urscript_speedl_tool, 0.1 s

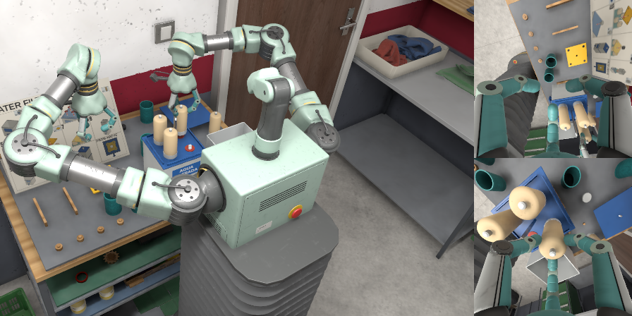R -85 974 1256, 0 100 0, 51 0 86, 40, tips 0 -29 146, 24 14 146, -24 14 146. L -320 908 1024, 0 100 0, -76 0 65, 43, tips 0 30 132, 26 -15 132, -26 -15 132. Base. Camera 2065, 7 68 73, 99 -11 0

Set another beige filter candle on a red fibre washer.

speedl(in_tool([-0.001, 0.003, 0.025, 0.00, 0.00, 0.00]), a=5) # right
rq_move(209) # right
set_thumb([0.000, 0.000, 0.000]) # right
set_index([0.000, 0.000, 0.000]) # right
set_middle([0.000, 0.000, 0.000]) # right
speedl(in_tool([0.000, 0.000, 0.000, 0.00, 0.00, 0.00]), a=5) # left
rq_move(177) # left
set_thumb([0.000, 0.000, 0.000]) # left
set_index([0.000, 0.000, 0.000]) # left
set_middle([0.000, 0.000, 0.000]) # left
set_base([0.000, 0.000, 0.00])
